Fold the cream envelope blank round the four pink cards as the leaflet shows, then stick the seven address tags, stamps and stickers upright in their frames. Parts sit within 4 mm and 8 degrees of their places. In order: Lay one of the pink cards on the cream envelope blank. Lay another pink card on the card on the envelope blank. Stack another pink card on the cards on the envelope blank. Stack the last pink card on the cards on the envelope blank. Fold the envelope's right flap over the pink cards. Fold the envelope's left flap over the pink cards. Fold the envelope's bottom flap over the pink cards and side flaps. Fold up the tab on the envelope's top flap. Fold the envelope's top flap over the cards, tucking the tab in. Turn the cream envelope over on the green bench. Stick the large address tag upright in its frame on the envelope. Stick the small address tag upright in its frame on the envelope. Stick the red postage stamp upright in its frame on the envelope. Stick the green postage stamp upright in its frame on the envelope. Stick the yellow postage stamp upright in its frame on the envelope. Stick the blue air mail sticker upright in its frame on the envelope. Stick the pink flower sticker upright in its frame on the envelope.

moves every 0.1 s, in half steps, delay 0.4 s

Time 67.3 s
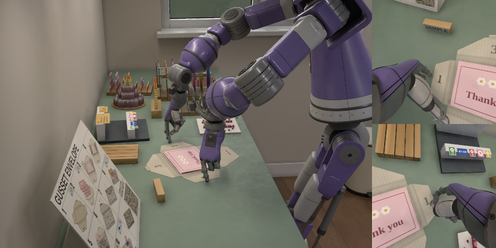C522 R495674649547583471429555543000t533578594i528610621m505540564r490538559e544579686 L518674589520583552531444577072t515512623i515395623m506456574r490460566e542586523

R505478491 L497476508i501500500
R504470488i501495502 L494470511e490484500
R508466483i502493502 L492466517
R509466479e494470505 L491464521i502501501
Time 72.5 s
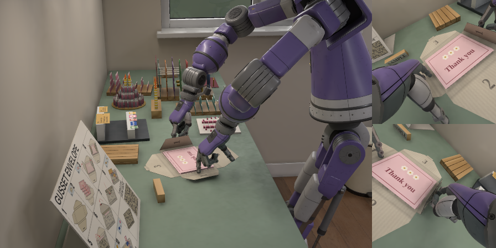C522 R498677651527596507416527453000t533578594i527609621m505540564r490538559e549579700 L521679595524595519594473519072t515512623i515395623m506456574r490460566e541588526

R498504499i502501500 Li504501501
R498508503i501500500 Li504504502
R496512505 Li504505502
R498514503i498499501 Li503505502
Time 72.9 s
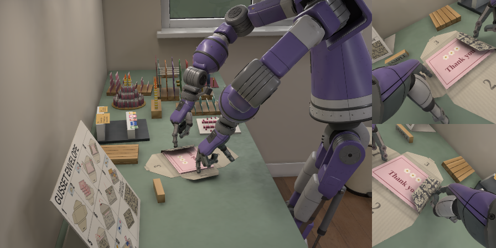C522 R499677649527596507417527452000t533578594i533611620m505540564r490538559e549579699 L521679595523595519594473519071t515512623i516396623m506456574r490460566e541588526

R499514502i497499501 Li503506502
R500512500i499499501 Li503506502
R501510498i499500500 Li503507502
Ri499501500 Li503507502
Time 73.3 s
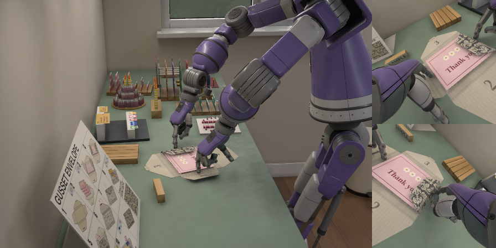C522 R499678649527596507417527452000t533578594i533611620m505540564r490538559e549580699 L521679595523595519594473519070t515512623i516398624m506456574r490460566e541588526

Ri499502499 Li503507502
Li503508502
hold
Ri500501499
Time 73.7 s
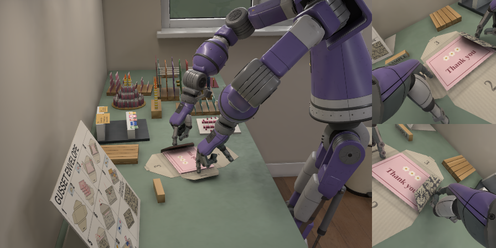C522 R499679649526596506416526452000t533578594i530610622m505540564r490538559e550581698 L520679595523595519595473519070t515512623i516399625m506456574r490460566e541588526

Ri500500499 Li503509502
hold
Ri500499500
hold
Ri500500501 Li502508502
hold
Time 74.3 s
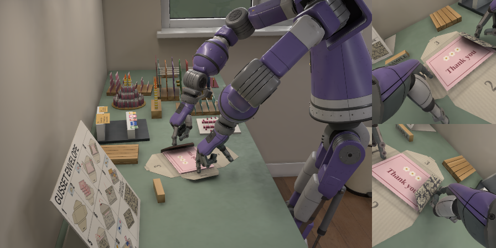C522 R499679649526596506417526451000t533578594i529611621m505540564r490538559e550581699 L520679595523595519595473519069t515512623i516400625m506456574r490460566e541588526

Ri500498501
Ri500499500
hold
hold
Ri500499501
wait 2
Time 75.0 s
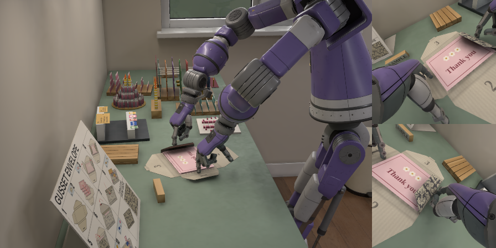C522 R499679649526596506416526451000t533578594i529610621m505540564r490538559e550581698 L520679595523595519595473519069t515512623i515400625m506456574r490460566e541588526

hold
hold
hold
hold
hold
hold
Ri500499500
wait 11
L508486503500494490500e490486503
L508462499497484490500
L508446473498468493500i500498500
R503506502 L522454446498456496500i498489497
L526492437500456497500i498488497
